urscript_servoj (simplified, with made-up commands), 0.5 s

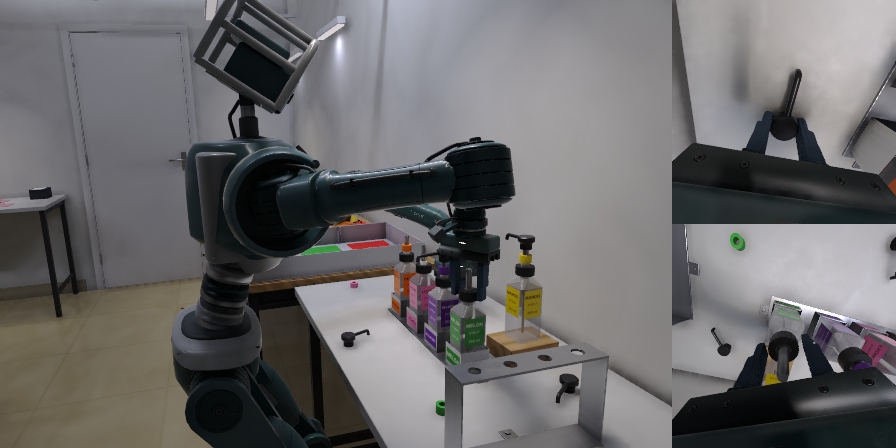R joints 103 41 -108 109 -84 78 -142, 432 -158 169, 0 -1 -100, -47 88 -1, 48. L joints 79 19 -104 56 -90 70 -53, 576 154 16, 0 1 -100, -100 2 0, 33. Torso joints 396. Base. Camera -68 -1010 524, 25 94 -21, 96 -26 -4
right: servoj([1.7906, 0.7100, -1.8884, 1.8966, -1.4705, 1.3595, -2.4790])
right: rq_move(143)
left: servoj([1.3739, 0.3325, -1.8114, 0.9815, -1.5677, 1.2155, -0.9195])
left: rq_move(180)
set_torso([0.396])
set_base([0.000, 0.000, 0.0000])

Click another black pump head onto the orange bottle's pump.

right: rq_move(255)
left: rq_move(255)
